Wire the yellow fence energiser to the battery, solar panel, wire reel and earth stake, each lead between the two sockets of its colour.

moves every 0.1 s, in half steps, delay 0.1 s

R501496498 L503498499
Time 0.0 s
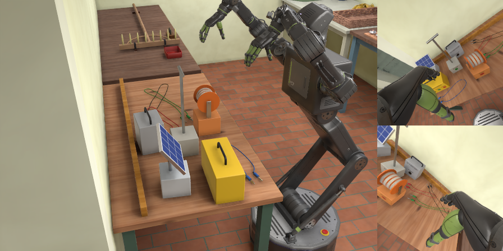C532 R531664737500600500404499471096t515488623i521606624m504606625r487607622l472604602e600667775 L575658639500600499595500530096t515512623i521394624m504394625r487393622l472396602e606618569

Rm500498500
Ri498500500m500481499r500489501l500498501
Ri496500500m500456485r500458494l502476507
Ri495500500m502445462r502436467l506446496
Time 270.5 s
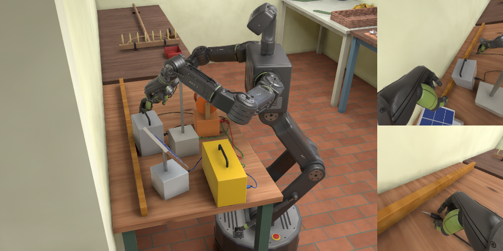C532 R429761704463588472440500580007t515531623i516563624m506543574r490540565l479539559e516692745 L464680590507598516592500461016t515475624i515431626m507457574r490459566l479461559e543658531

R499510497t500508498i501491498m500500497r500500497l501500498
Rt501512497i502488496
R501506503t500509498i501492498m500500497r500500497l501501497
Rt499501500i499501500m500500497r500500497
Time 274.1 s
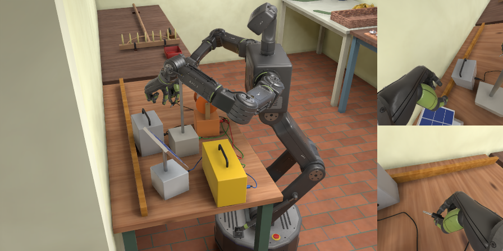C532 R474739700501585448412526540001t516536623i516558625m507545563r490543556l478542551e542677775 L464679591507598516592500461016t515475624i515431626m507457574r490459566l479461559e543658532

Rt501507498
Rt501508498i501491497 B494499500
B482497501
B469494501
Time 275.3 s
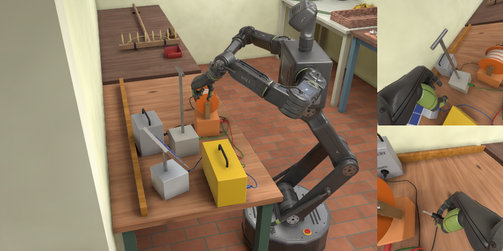C532 R522738706502585448412526539001t516535624i516558625m507545563r490543556l478542551e585677782 L514679596507598516593500463016t515475624i515431626m507457574r490459566l479461559e589658538

B459492502
B470494502
B481497501
hold
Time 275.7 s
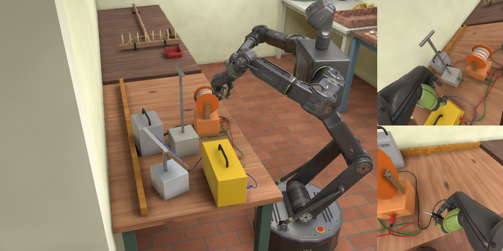C532 R539738708502585447411526538001t516535624i516558625m507545563r490543556l478542551e603677784 L532679599506599516593500463016t515475624i515431626m507457574r490459566l479461559e608658541

B498505500
B498515500
B495525500
B492534501
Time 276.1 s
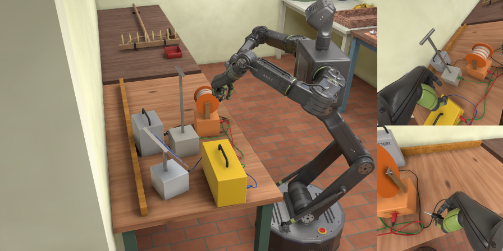C532 R538739705503585447412527538001t516535624i516558625m507545563r490543556l478542551e605677782 L531680596507599516593499463016t515475624i515431626m507457574r490459566l479461559e611658538

R511492492502500501500 B490542502
B488548502
B487553501
B487558501
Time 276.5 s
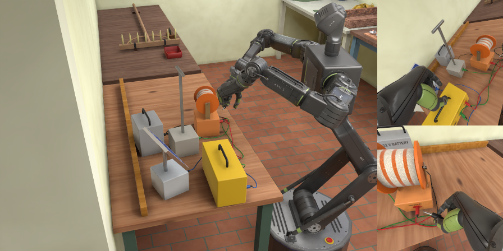C532 R544738685502585448411526538001t516535624i516558625m507545563r490543556l478542551e609677764 L537679574506598516593500464016t515475624i515431626m507457574r490459566l479461559e616658520

R500500500 B487561502
B486561502
B486561502
B487559502
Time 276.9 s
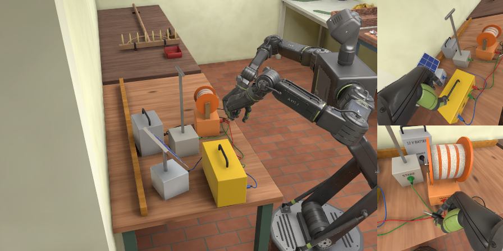C532 R549739657503585448411526538001t516535624i516558625m507545563r490543556l478542551e614677738 L542680547507598516593500464016t515475624i515431626m507457574r490459566l479461559e621658494

B488555502
B488549501
B490543501
B492535501
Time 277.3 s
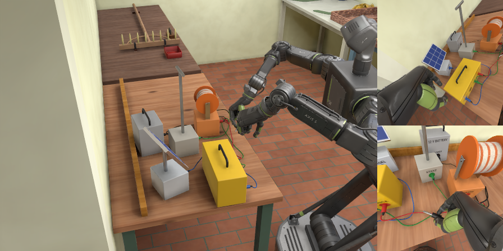C532 R554739633503585448411526537001t516535624i516558625m507545563r490543556l478542551e619677713 L548680523506598517594500465016t515475624i515431626m507457574r490459566l479461559e628658469

B494527501
B496517500
B498508500
hold
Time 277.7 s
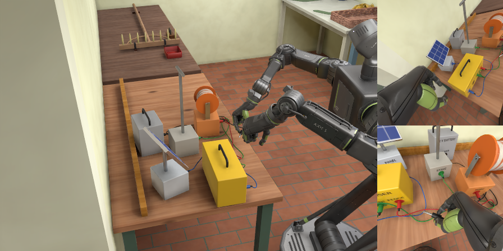C532 R556739622503585448411526537001t516535624i516558625m507545563r490543556l478542551e622677701 L551680512506598517594500465016t515475624i515431626m507457574r490459566l479461559e630658457

hold
hold
L504498495
hold
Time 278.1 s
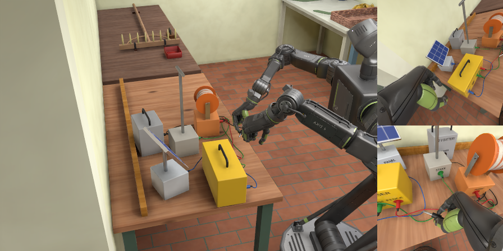C532 R556739623503585448411526537001t516535624i516558625m507545563r490543556l478542551e622677700 L551679513506598516594500465016t515475624i515431626m507457574r490459566l479461559e631658457

hold
hold
hold
R504500482500508500500 L494508513500508500500
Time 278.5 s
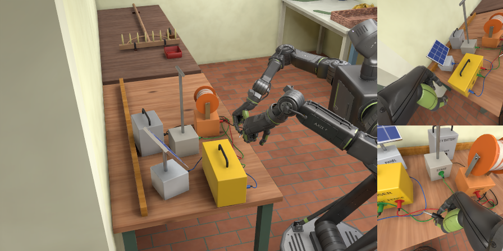C532 R556739623503585448411526537001t516535624i516558625m507545563r490543556l478542551e622677700 L551679512506598516594500465016t515475624i515431626m507457574r490459566l479461559e631658456

R508502460500518500500 L484522524499516502500
R509502444498526499500 L476534533497524501500
R510504436499530497500 L472542540497530501500
R512504433501530498500 L470544544497532501500
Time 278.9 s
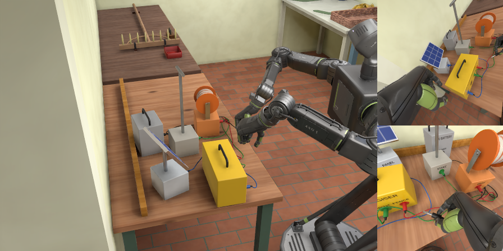C532 R557739613496585447417527550001t516535624i516558625m507545563r490543556l478542551e615678695 L547685518508599514588499452016t515475624i515431626m507457574r490459566l479461559e627659459

R513504431500530500500 L470544545498534504500
R513504431498530499500 L470544545498534504500
R513502431498530499500e443508420 L470544545498532504500
R512504433498532499500 L470544545498532504500
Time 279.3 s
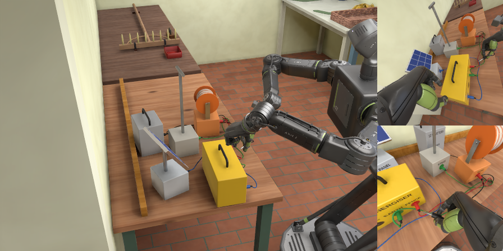C532 R559741598485585449431528567001t516535624i516558625m507545563r490543556l478542551e603682681 L539696527510599510573500431016t515475624i515431626m507457574r490459566l479461559e616663465

R510504432498532499500 L470544545498532504500
R511504430498530499500 L470544545499532502500
R512504433498530499500 L471542542499530502500e454518556
R511502443498526499500 L478534536498526504500
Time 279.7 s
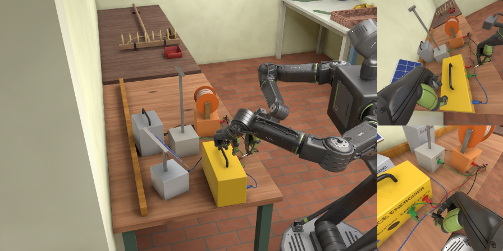C532 R561742583474584453449530581001t516535624i516558625m507545563r490543556l478542551e592685661 L532706537511599507554500416016t515475624i515431626m507457574r490459566l479461559e605668475

R509500458498520499500 L485524526498518504500
R506498478 L495512515499510502500
R503498495
hold
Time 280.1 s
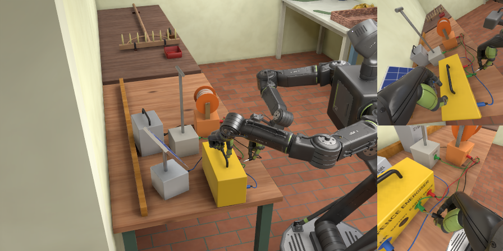C532 R562743575470584455459531586001t516535624i516558625m507545563r490543556l478542551e589687648 L529711541510599505543500410016t515475624i515431626m507457574r490459566l479461559e600670483

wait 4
R501498503
hold
hold
hold
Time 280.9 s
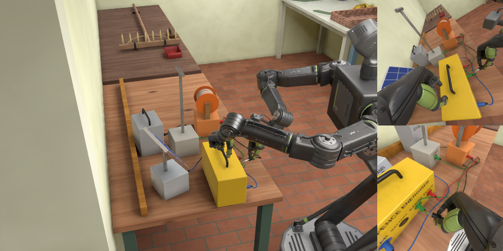C532 R562743575470584455459531586001t516535624i516558625m507545563r490543556l478542551e589687649 L529711541510599505544500410016t515475624i515431626m507457574r490459566l479461559e600670483

R504504486500508500500 L495508511500506500500
R506510469500516500500t502509498i501492498 L487518523500514500500
R508516451498522499500 L480530533499522502500
R508518442497526501500 L476538537498526504500
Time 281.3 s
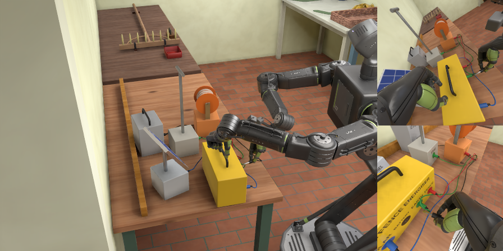C532 R562745571466584458466531589001t516536624i516559625m507545563r490543556l478542551e589689644 L527714544510599504537500407016t515475624i515431626m507457574r490459566l479461559e598672487

R507522439497528501500t502509497i502490497 L486544535501524503500
R501524443498526499500 L497542530501518503500
R492520461500516500500 L508536517499510502500
R484514482 L514524509
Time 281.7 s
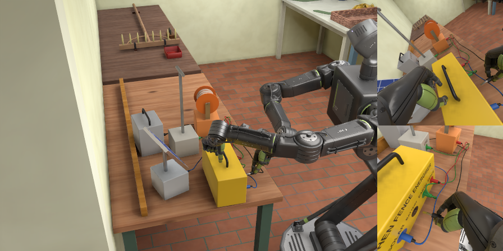C532 R562750558459584464484532593000t517538623i517557625m507545563r490543556l478542551e590694626 L524723551509600502522500402016t515475624i515431626m507457574r490459566l479461559e592677498

R488508497t499505498i501494498 L511512505
Rt499506498i501493497m500500501
Rt497498502i499501502m500499512r500497510l501497508 L503498504
hold
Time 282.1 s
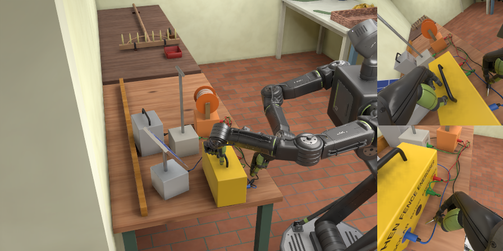C532 R560752556459584464484532593000t517541622i517553624m507545563r490543556l478541551e591695622 L525726551509600502521500402016t515475624i515431626m507457574r490459566l479461559e592679498

Rt499500502i500500502
R502498501502498501500t499494501i499506500r500500502
R504498502505488503500t500494500r500500501
R503498504510478502500t500491500i499509499e498498504
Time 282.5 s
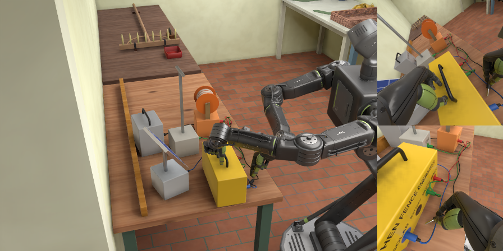C532 R560752556459584465483531593000t515538625i516556626m507544574r490540566l479539559e591695622 L525726551509600502521500402016t515475624i515431626m507457574r490459566l479461559e592679498

R503498504514474504500e501508507
R505498504514472507500t500492500i499508500
R505498503514470509500e500504509
R505498503514468509500e502512514
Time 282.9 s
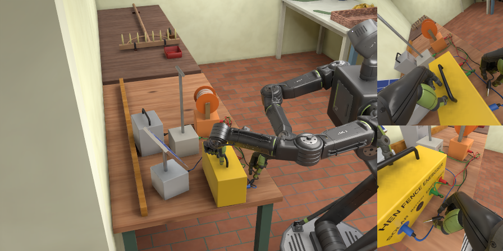C532 R561752557463586465463521590011t515529625i515565625m507544575r490540566l479539559e590695623 L525726551509600502521500402016t515475624i515431626m507457574r490459566l479461559e592679498

R505500503514470509500i500501500e503516517
R503500504511470510500e501510516
R505500504511470510500
R505498503511470510500e491470509
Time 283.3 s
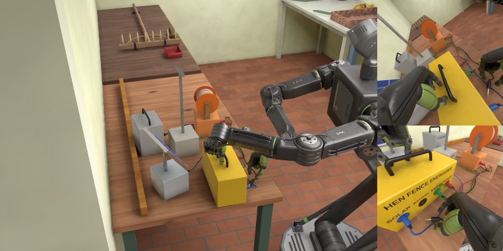C532 R561752557465587465441509581014t515526625i515567625m507544575r490540566l479539559e591697627 L525726551509600502521500402016t515475624i515431626m507457574r490459566l479461559e592679498

R505498503512470512500e489458504
R505500504510472511500
R505500504506476510500
R503498504504484506500
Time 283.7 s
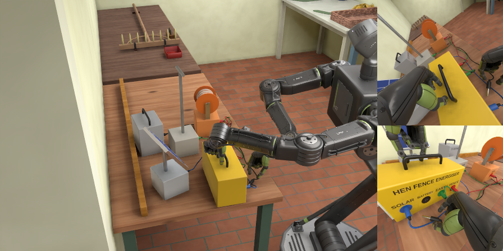C532 R562753557466587464425497566014t515526625i515567625m507544575r490540566l479539559e589691628 L525726551509600502521500402016t515475624i515431626m507457574r490459566l479461559e592679498

R501496503503492504500
hold
hold
hold
hold
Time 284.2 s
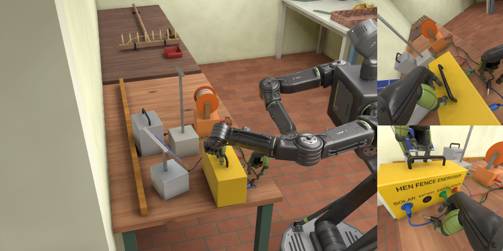C532 R562752557466587464421494562014t515526625i515567625m507544575r490540566l479539559e589690630 L525726551509600502521500402016t515475624i515431626m507457574r490459566l479461559e592679498

R500508500
R498520499499498497500
R496526498
R494526499502498496500
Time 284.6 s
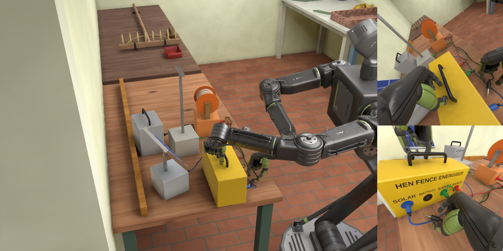C532 R561756557467587463421495561014t515526625i515567625m507544575r490540566l479539559e589691629 L525726551509600502521500402016t515475624i515431626m507457574r490459566l479461559e592679498

R496524498502498496500
R498520499501498498500
R499510502501498498500
hold
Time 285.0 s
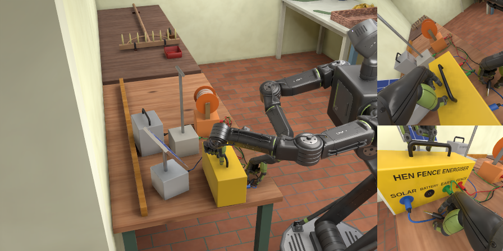C532 R560761556469588464420496560014t515526625i515567625m507544575r490540566l479539559e590693629 L525726551509600502521500402016t515475624i515431626m507457574r490459566l479461559e592679498

R501498503
hold
Rt500506500i500495500
hold
Rt500506500i500495500
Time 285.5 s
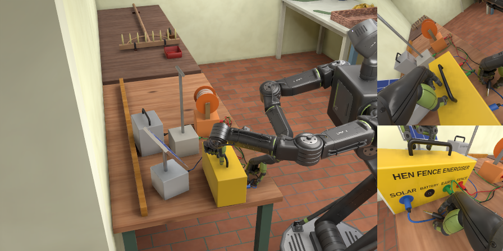C532 R560761556470588464420497560011t515529625i515565625m507544575r490540566l479539559e590694629 L525726551509600502521500402016t515475624i515431626m507457574r490459566l479461559e592679498

Rt500505500i500495500
Rt500505500i500495500
Rt500505500i501495500
Rt501505498i501495498
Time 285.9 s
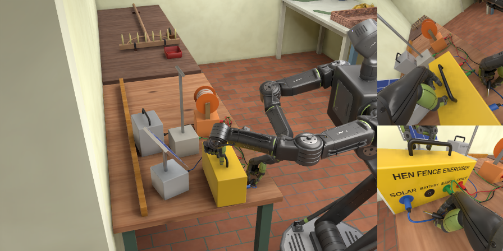C532 R560761556470588464420497560003t515534625i515560626m507544575r490540566l479539559e590694629 L525726551509600502521500402016t515475624i515431626m507457574r490459566l479461559e592679498

Rt501513495i502487495m500499497r500500498l500501498
Rt502521491i503479491r500500497l501500497
Rt503522491i504478491m500500497l501500497
R502496501m500500497r500500497l501501497
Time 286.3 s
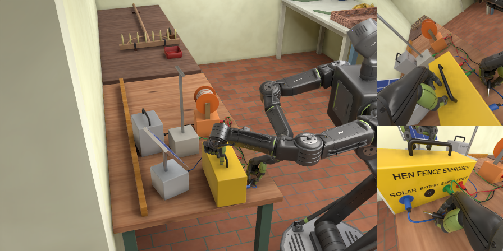C532 R560761556470588464420497560000t515536624i516559625m507543572r490540564l479539557e590694629 L525726551509600502521500402016t515475624i515431626m507457574r490459566l479461559e592679498

R504482502m500500497r500500497l501501497
R505468503m500500497
R505464503t502521492m500500497r500500497l500500498
R507468503
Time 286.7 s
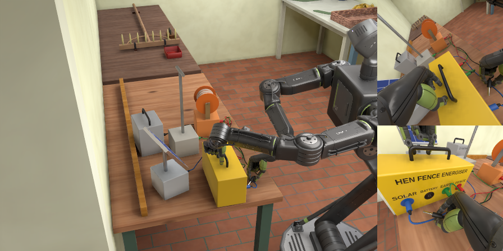C532 R561757556470588464420497560000t515536624i516559625m507544569r490540561l479540554e589692629 L525726551509600502521500402016t515475624i515431626m507457574r490459566l479461559e592679498

R505478503m500500497r500501497l500501498
hold
Rm500500497r500501498l500501499
hold
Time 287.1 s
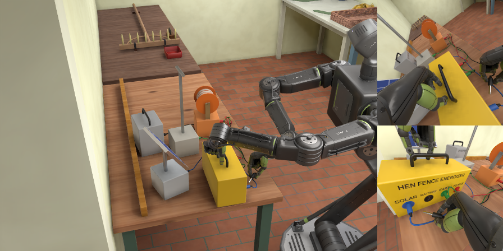C532 R561754556470588464420497560000t515536624i516559625m507544565r490541557l479541552e589689630 L525726551509600502521500402016t515475624i515431626m507457574r490459566l479461559e592679498

R501498503500502500500
R502498501497510496500m500501498r499501499l500501499
R502496501494522493500
R500496500491530491500e506524487
R501494498489532490500e511544492
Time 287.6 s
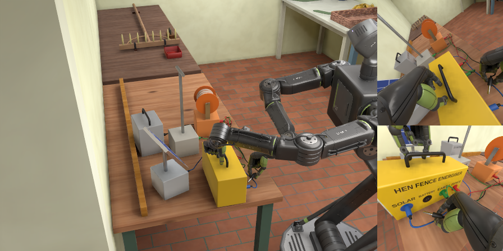C532 R561753556469588465427501568001t515536624i516559625m507545563r490542556l478542551e589690628 L525726551509600502521500402016t515475624i515431626m507457574r490459566l479461559e592679498

R500494500489534490500e514552489
R499496502489534490500
R500496500488534492500
R503494499488536492500
